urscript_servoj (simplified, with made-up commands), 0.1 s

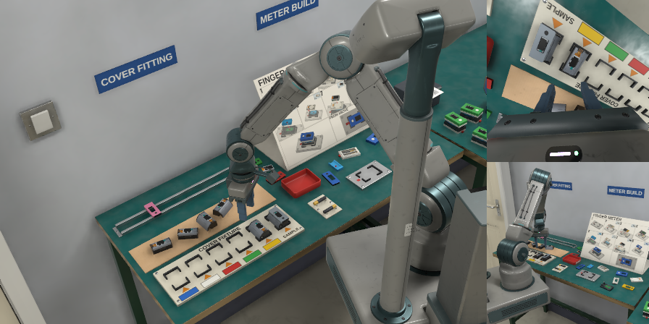R joints -28 39 32 110 -31 40 21, 353 385 70, 0 1 -100, -85 53 0, 47. Torso joints 530. Base. Camera -796 545 1174, 77 -11 -63, -21 -98 -8
servoj([-0.4828, 0.6760, 0.5663, 1.9113, -0.5424, 0.7047, 0.3614])
rq_move(147)
set_torso([0.530])
set_base([0.000, 0.000, 0.0000])

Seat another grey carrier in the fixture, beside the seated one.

servoj([-0.4290, 0.7381, 0.6446, 1.8359, -0.6265, 0.7746, 0.0345])
set_base([0.000, 0.000, -0.0003])
